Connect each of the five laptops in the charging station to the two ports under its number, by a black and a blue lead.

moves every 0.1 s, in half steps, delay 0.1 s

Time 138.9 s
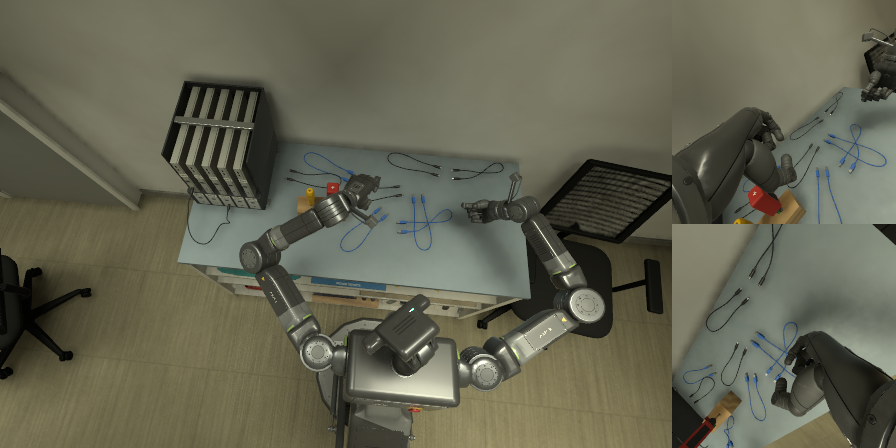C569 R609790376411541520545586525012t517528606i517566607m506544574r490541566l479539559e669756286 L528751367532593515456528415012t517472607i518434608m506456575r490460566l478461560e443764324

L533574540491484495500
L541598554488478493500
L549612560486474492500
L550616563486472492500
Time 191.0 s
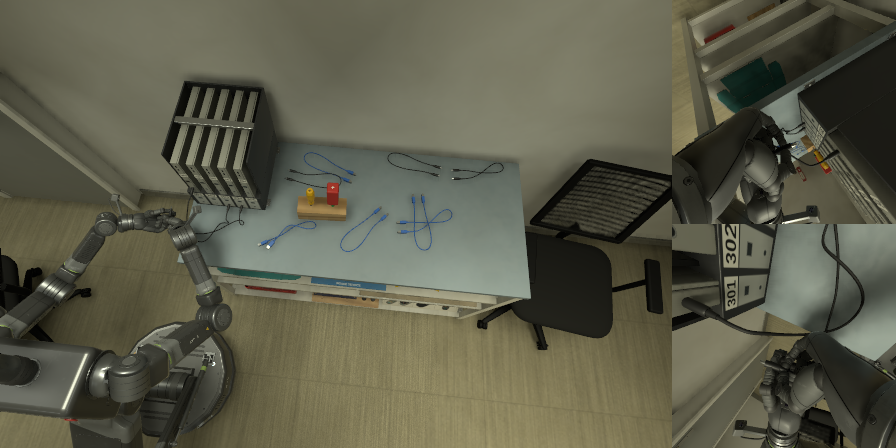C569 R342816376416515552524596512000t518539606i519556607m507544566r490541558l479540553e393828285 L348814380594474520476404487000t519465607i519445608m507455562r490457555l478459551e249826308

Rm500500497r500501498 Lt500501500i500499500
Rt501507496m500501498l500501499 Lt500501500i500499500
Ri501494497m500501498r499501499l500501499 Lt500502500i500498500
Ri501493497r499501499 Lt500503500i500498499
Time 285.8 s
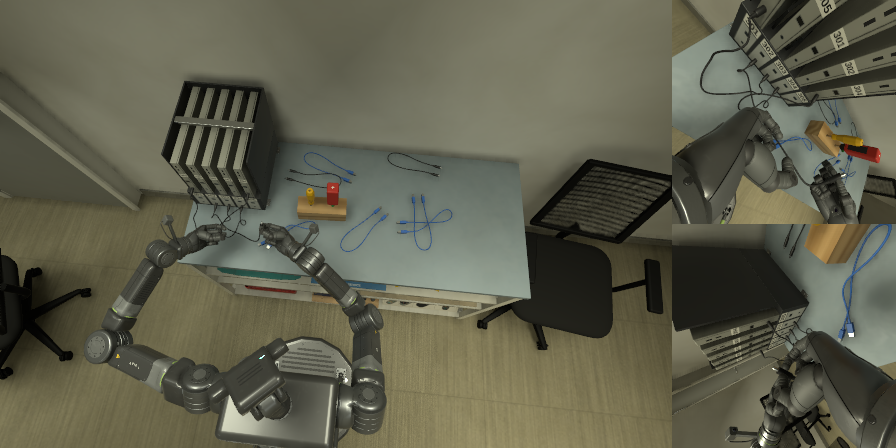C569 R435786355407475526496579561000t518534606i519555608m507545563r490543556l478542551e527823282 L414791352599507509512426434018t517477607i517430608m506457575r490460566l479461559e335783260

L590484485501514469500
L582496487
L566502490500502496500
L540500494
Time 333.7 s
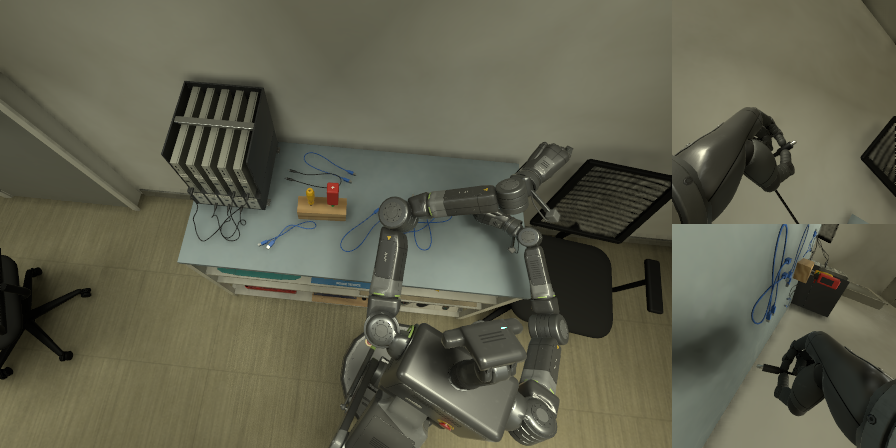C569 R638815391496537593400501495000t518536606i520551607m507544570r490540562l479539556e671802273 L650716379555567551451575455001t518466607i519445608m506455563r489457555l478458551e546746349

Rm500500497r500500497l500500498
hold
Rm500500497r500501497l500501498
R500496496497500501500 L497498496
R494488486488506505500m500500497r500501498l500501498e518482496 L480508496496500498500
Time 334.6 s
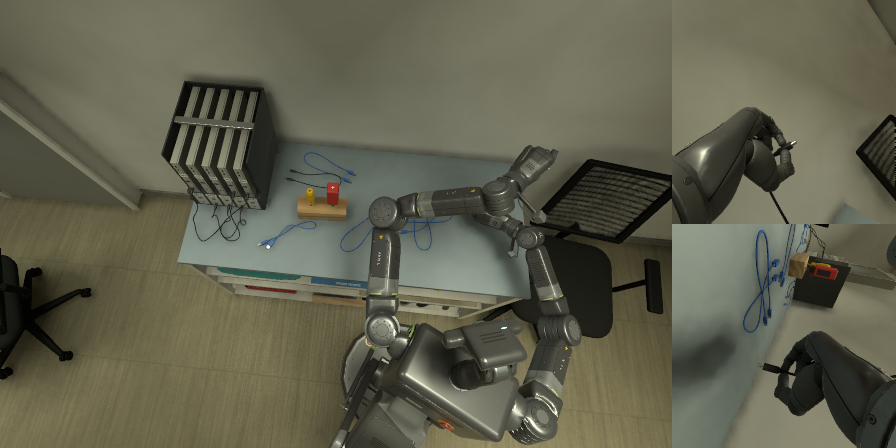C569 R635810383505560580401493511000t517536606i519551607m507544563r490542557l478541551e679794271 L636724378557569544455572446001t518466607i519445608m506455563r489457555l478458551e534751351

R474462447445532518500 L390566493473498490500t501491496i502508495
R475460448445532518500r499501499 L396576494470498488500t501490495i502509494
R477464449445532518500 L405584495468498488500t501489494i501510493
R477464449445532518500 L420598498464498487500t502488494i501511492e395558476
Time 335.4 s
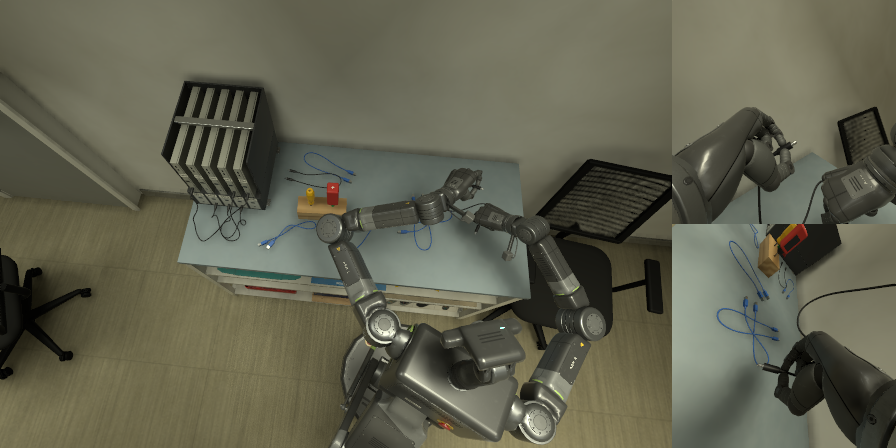C569 R627800363507597521416495554000t517536606i519551607m507545563r490543556l478541551e680772276 L610757375570570512470545416000t518464606i520445608m506454563r489457555l478458551e499772346

R552474441466554525500e546478461 L574546455433490485500t501492497i501509494
R588478441479562527500e571492431 L598528448433490485500t501494497i499508495
R608482442488566527500e578504413 L607524444433488485500t501496498i498506496
R614484443493570526500e575506402 L608522442432488487500
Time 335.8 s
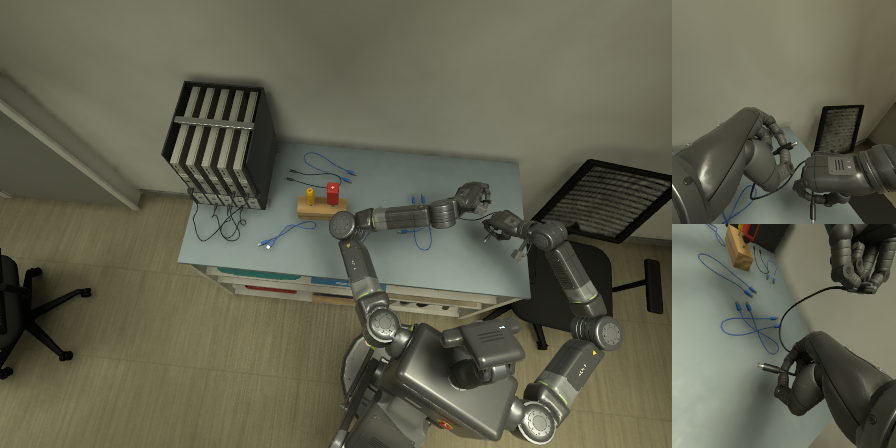C569 R640796352495600504443494582000t517536606i519551607m507545563r490543556l478541551e691770264 L627765365577562487479507403000t518465606i520445608m507454563r489457555l478458551e515776351

R613486442496570525500e566506402 L604522445432490487500t501495498
R613486442494570524500e557502401 L602522445433490485500i501505496
R614486443494568524500e548502401 L598524448438490485500t501494498i501506496
R614486443494568524500e539498405 L583518456448490488500t501493497
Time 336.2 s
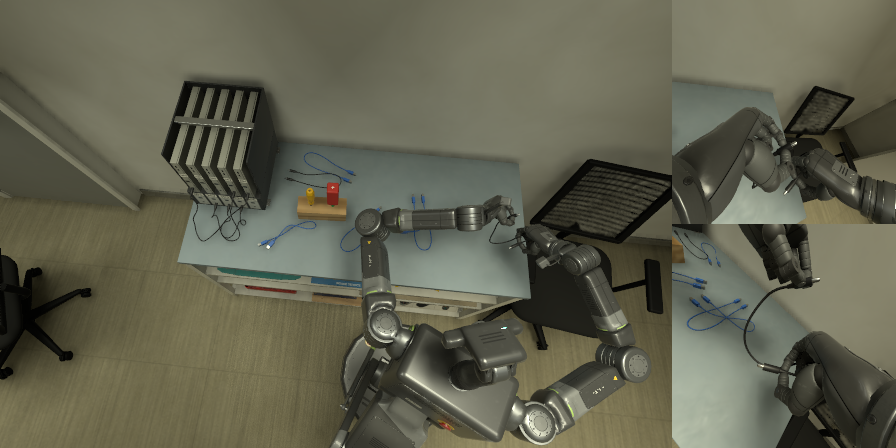C569 R662793341480598506487491599000t517536606i519551607m507545563r490543556l478541551e703771245 L647769354584545469484466407001t518465607i519445608m507454563r489457555l478458551e535780353

R614486443494570524500e531498408 L559512466462494491500t501494498
R613486442494570524500e525496411 L531506480478496495500i501506496
R609484445494568524500 Lt501495498
R591488453496556520500
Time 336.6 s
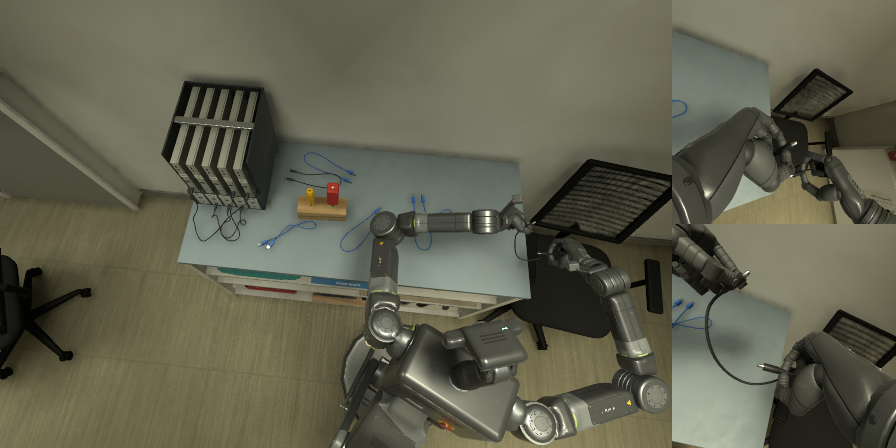C569 R683791331469594515533496594000t517536606i519551607m507545563r490543556l478541551e708770227 L655770350587535464485450415001t518465607i519445608m507454563r489457555l478458551e543783351

R565492467497542514500
R534494482498522508500
R513496493499510502500
hold
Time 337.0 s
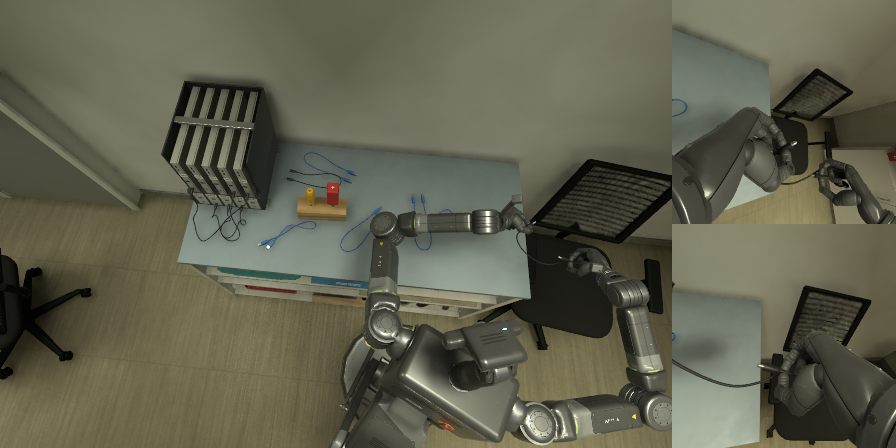C569 R692790327466592520551501586000t517536606i519551607m507545563r490543556l478541551e709770221 L655771350587535464485450415001t518465607i519445607m507454563r489457555l478458551e543783351

hold
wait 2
R496496500
R493496501 L496496500
hold
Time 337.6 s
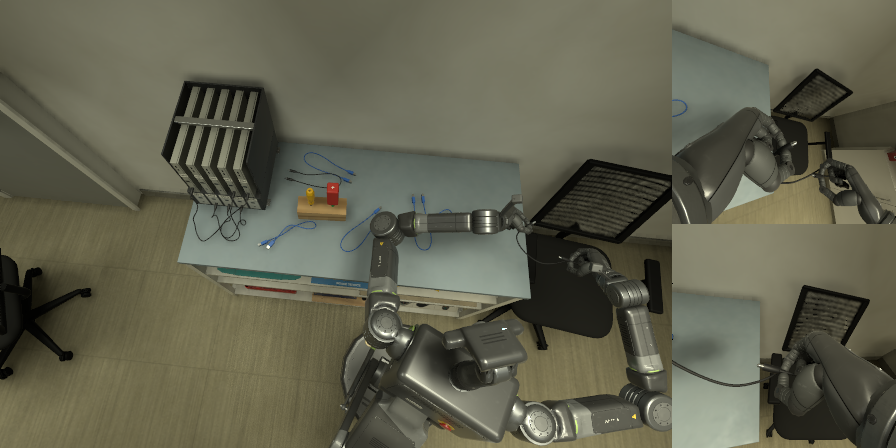C569 R692790327466592520551500586000t517536606i519551607m507545563r490543556l478541551e709770222 L655770350587535464485450415001t518465607i519445607m507454563r489457555l478458551e543783351

hold
hold
hold
B498503500
B495509501
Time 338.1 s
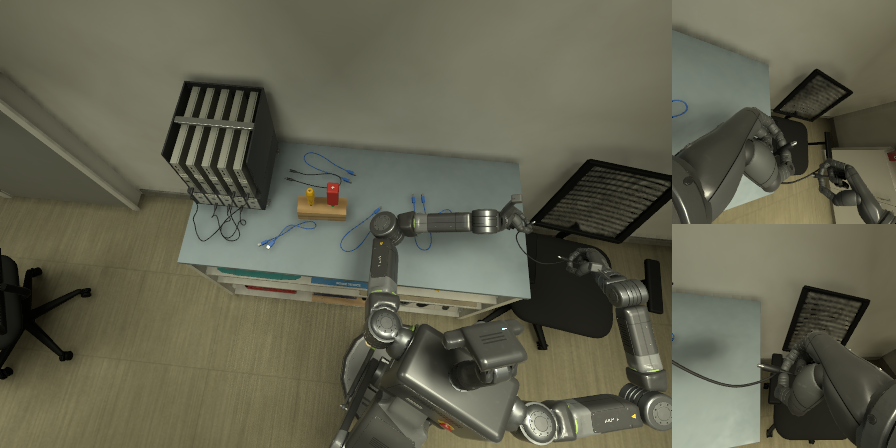C569 R692790327466592520551500586000t517536606i519551607m507545563r490543556l478541551e709770222 L655770350587535464485450415001t518465607i519445607m507454563r489457555l478458551e542783352

B490517503
B486525504
B482532505
B479539506
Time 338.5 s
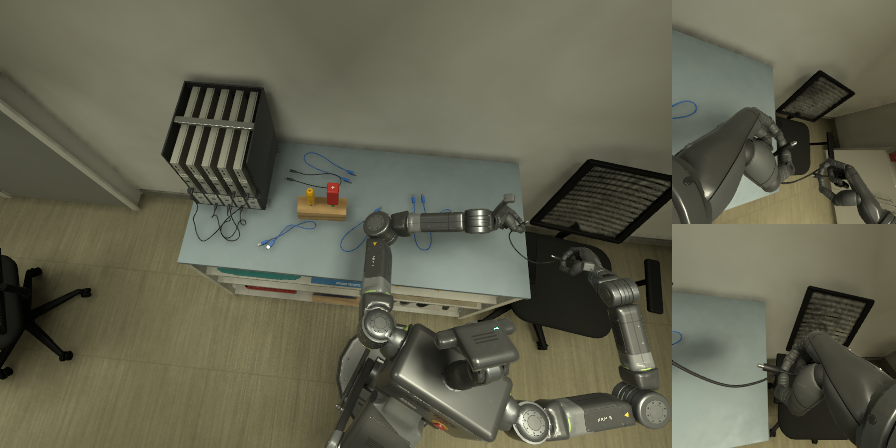C569 R682790328466592519550500586000t517536606i519551607m507545563r490543556l478541551e698770224 L645770351587535465486450414001t518465607i519445607m507454563r489457555l478458551e530783352

B475544507
B472549507
R498498499 B469554508
B468557509
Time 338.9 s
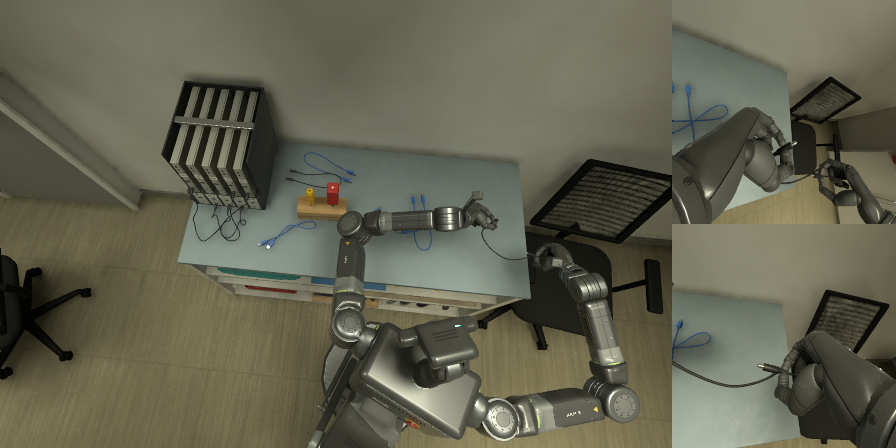C569 R655790332466592519549500587000t517536606i519551607m507545563r490543556l478541551e675770227 L617770354588535467488450414001t518465607i519445607m507454563r489457555l478458551e504783352

B466561509
B464564509
B464564509
B464563510
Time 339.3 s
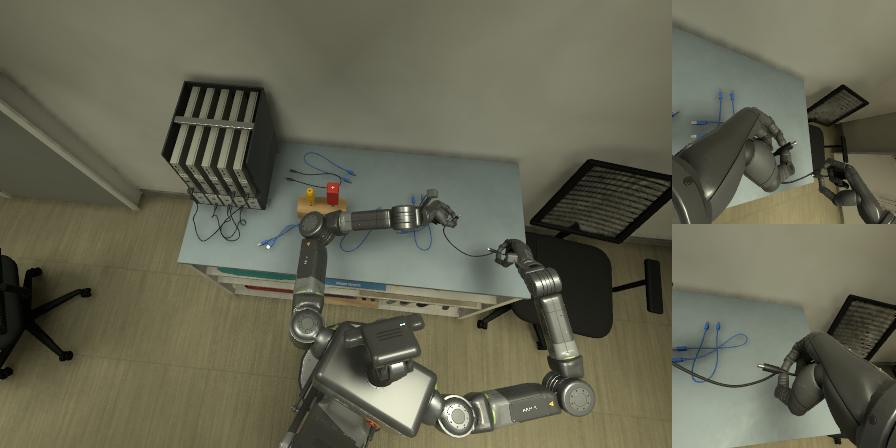C569 R626790335465592518546500589000t517536606i519551607m507545563r490543556l478541551e645770231 L588770356588535469490450414001t518465607i519445607m507454563r489457555l478458551e471783351

B464563510
B464563510
B466560509
B468556509
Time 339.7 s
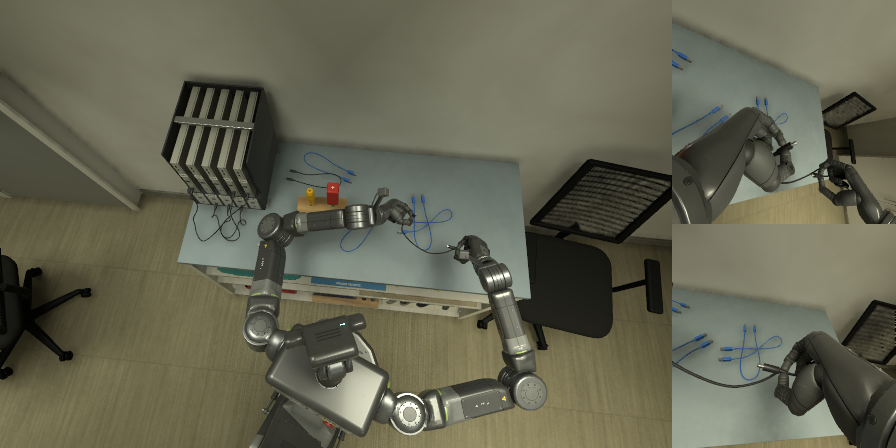C569 R589790337465592517544500590000t517536606i519551607m507545563r490543556l478541551e615770234 L550770357589535472492450414001t518465607i519445607m507454563r489457555l478458551e438783349

B471551508
B474546507
B477541506
B480536505
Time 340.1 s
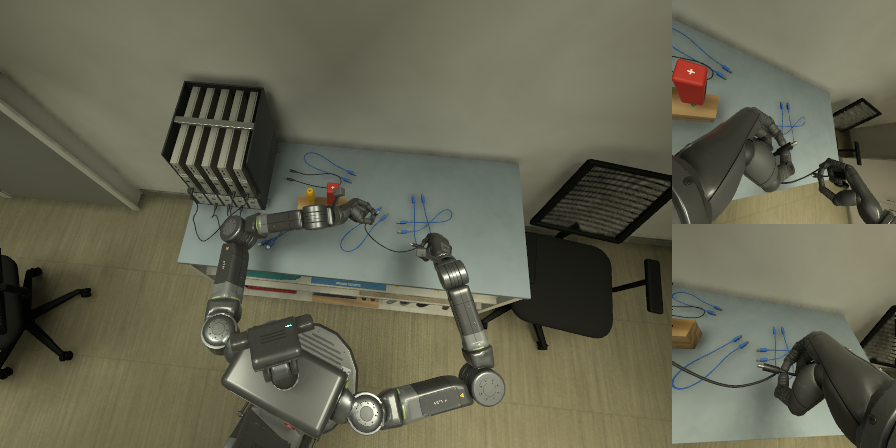C569 R566790339465592516542500591000t517536606i519551607m507545563r490543556l478541551e592770236 L527770358590535474494450413001t518465607i519445607m507454563r489457555l478458551e413783347

L499498497 B484529504
B488522503
B492514502
R504500497 B496507501
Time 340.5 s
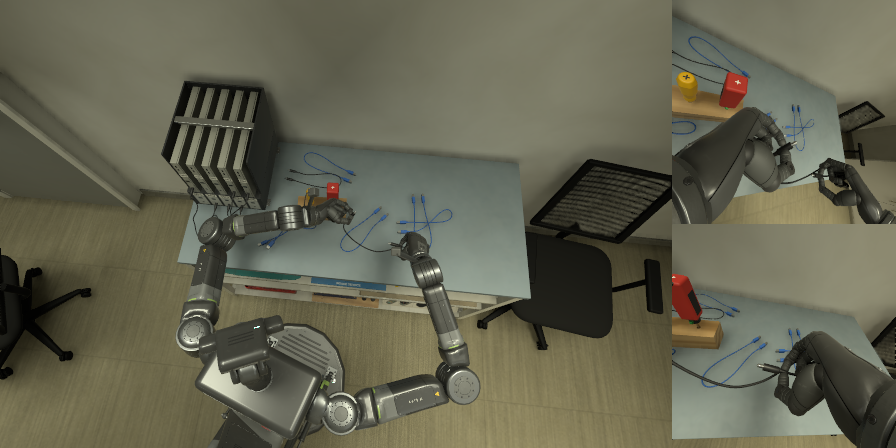C569 R551790339465592516541500591000t517536606i519551607m507545563r490543556l478541551e581770237 L512770358590535475495450413001t518465607i519445607m507454563r489457555l478458551e401783346

B498504501
B496508501
B493517502
B489526503
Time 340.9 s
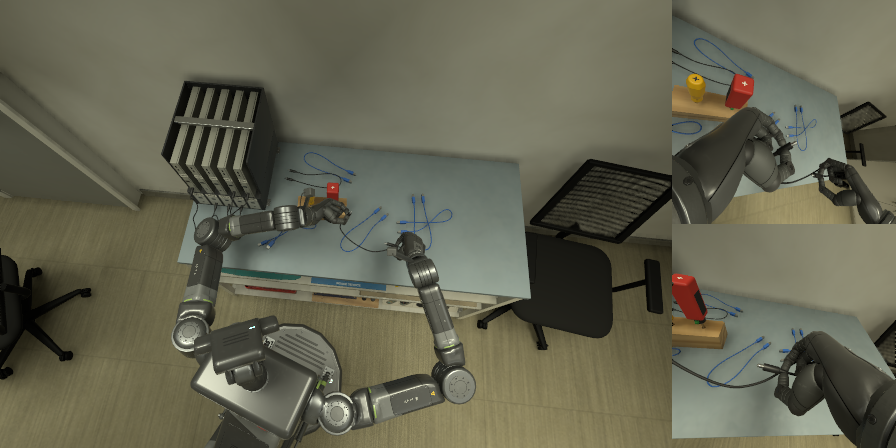C569 R550791339464592515541501591000t517536606i519551607m507545563r490543556l478541551e577770237 L511771358590536475496450413001t518465607i519445607m507454563r489457555l478458551e396783346

B486534504
B483540505
B480547506
B477551506
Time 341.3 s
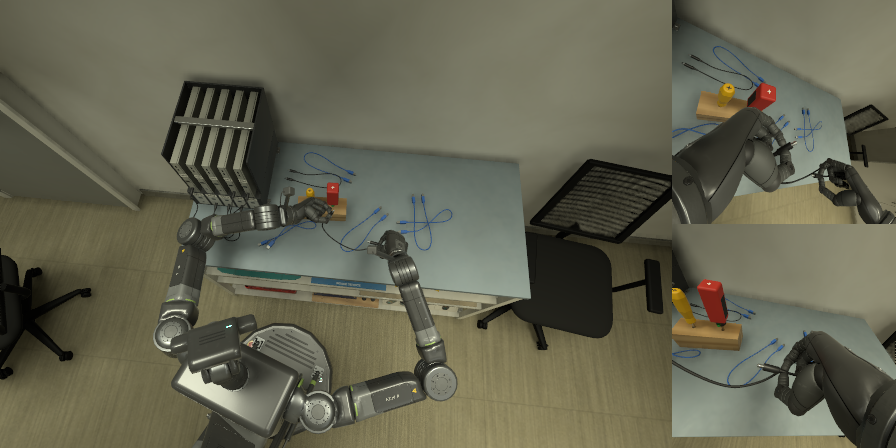C569 R531790341464592515539500592000t517536606i519551607m507545563r490543556l478541551e560770240 L492770359591535476496450413001t518465607i519445607m507454563r489457555l478458551e377783346

B475556506
B474560507
B473563508
B471567508
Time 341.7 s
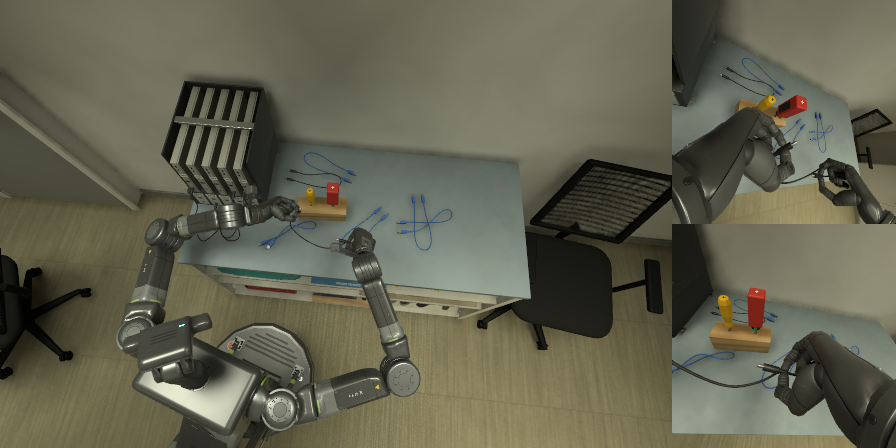C569 R499790344464592514537500593000t517536606i519551607m507545563r490543556l478541551e533770242 L460770361591535478498450413001t518465607i519445607m507454563r489457555l478458551e348783345

B470568508
B470569508
B471567509
B471566508
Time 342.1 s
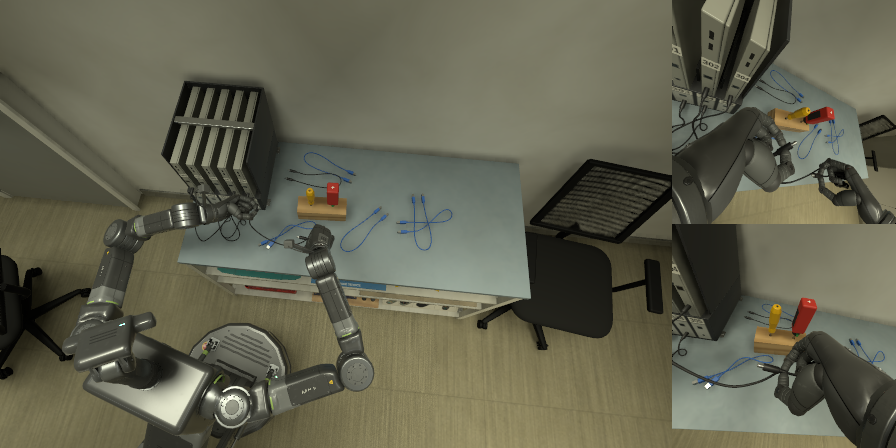C569 R465790346464592513535500594000t517536606i519551607m507545563r490543556l478541551e501770245 L425770362592535480500450413001t518465607i519445607m507454563r489457555l478458551e314783343

B473562508
B475559507
B477554507
B478550506
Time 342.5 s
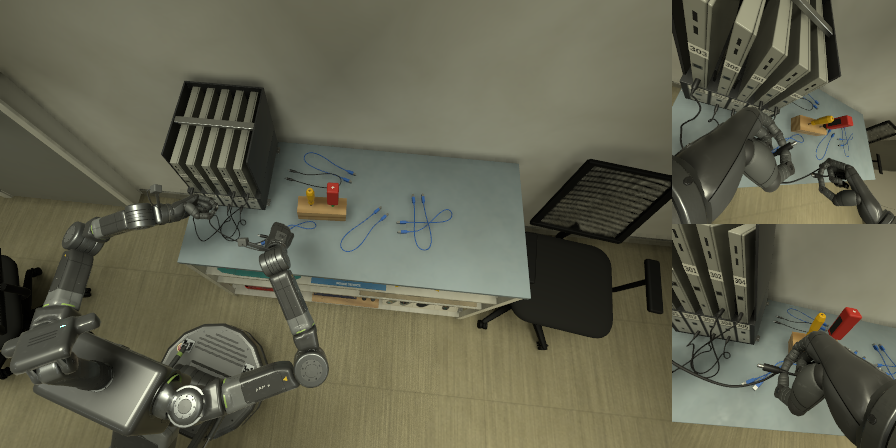C569 R435790347463592513533500594000t517536606i519551607m507545563r490543556l478541551e474770247 L395770362592535482502450413001t518465607i519445607m507454563r489457555l478458551e285783341

B481544505
B484537504
Lt500495499 B487530503
B490523503
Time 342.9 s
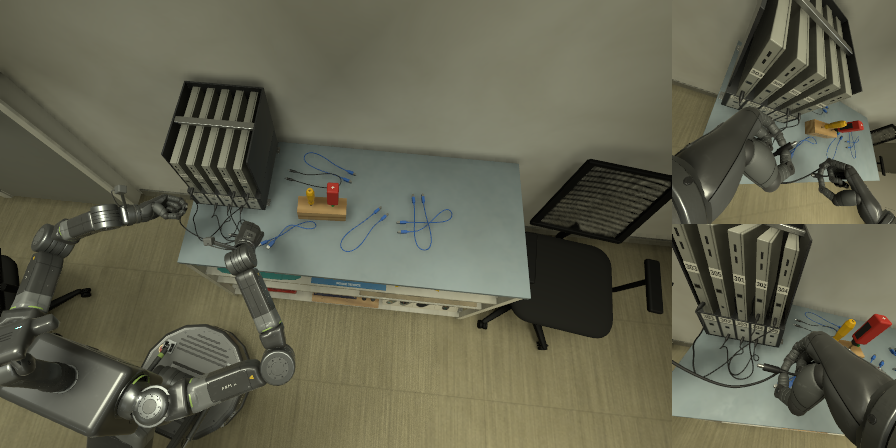C569 R418790347463592512532500595000t517536606i519551607m507545563r490543556l478541551e456770248 L377770362592535483503450413001t518465607i519445607m507454563r489457555l478458551e266783340

B494515502
B497507501
hold
hold
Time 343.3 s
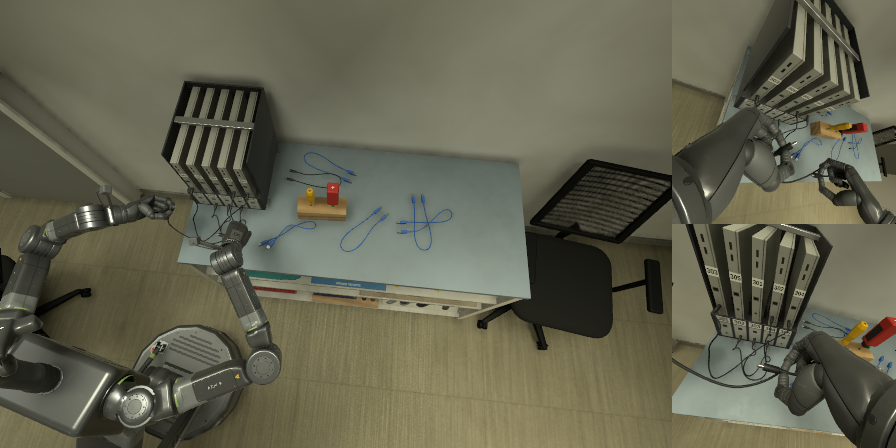C569 R411790347463592512532500595000t517536606i519551607m507545563r490543556l478541551e451770248 L370770362592535484504450413001t518466607i519445608m507454563r489457555l478458551e261783339

hold
hold
hold
hold
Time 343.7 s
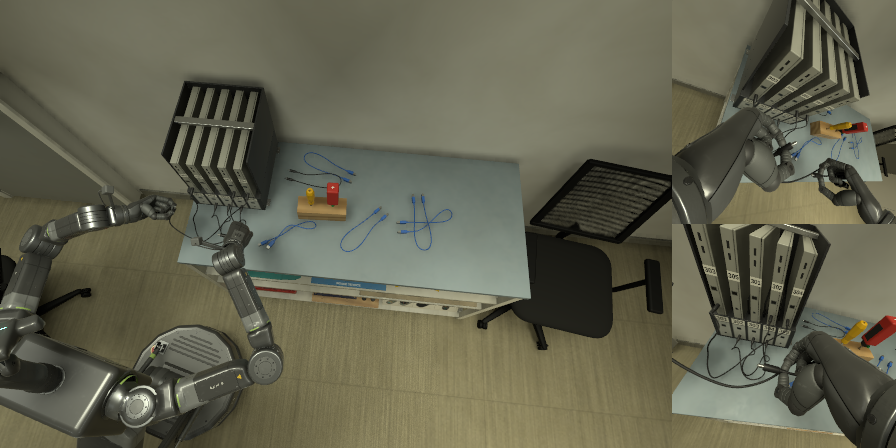C569 R412790347463592512532500595000t517536606i519551607m507545563r490543556l478541551e451770248 L371770362592535484504450413001t518466607i519445608m507454563r489457555l478458551e261783339

hold
hold
R501506507501514503500 L493506496492502489500
R501516514500532504500 L487518495483506477500
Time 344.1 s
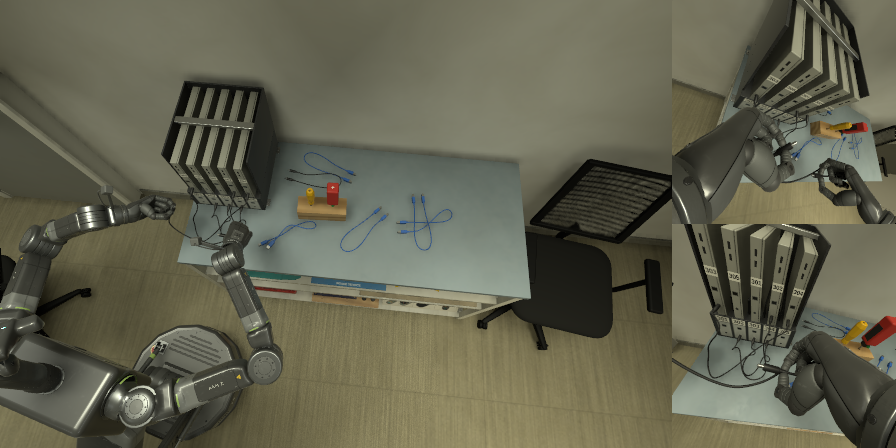C569 R412791348463592514537501593000t517536606i519551607m507545563r490543556l478541551e451770248 L371771361593531482501448415001t518466607i519445608m507454563r489457555l478458551e260784339

R503528524499552506500 L479534493471508464500
R504534531499564506500 L475540491463512455500
R505540537501570507500 L474546489459514449500
R507542538500574509500 L475548487459514446500t500493497
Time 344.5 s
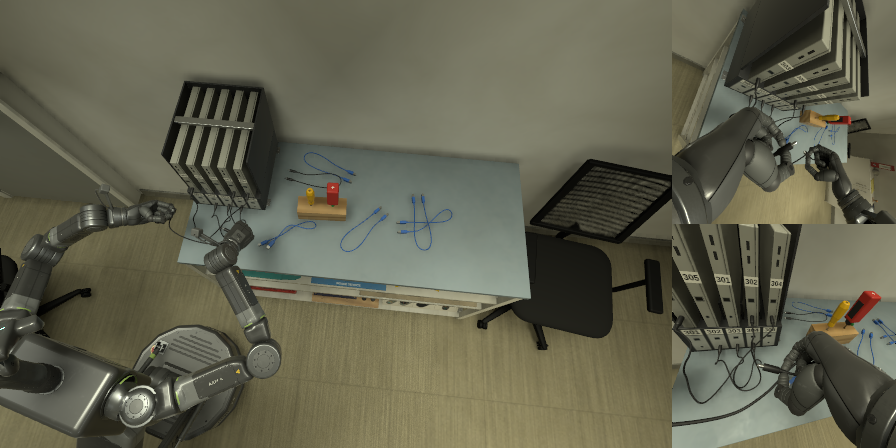C569 R414798355467590528571504570000t517536606i519551607m507545563r490543556l478541551e449772254 L367778359596497471477432430001t518466607i519445608m507454563r489457555l478458551e252800333

R509542539500574509500e469510563 L475548487458512448500
R507540538500574509500 L478544486459512449500t500494497
R507540538500574509500 L482536488466510457500
R507542538500574509500 L487526491474508468500
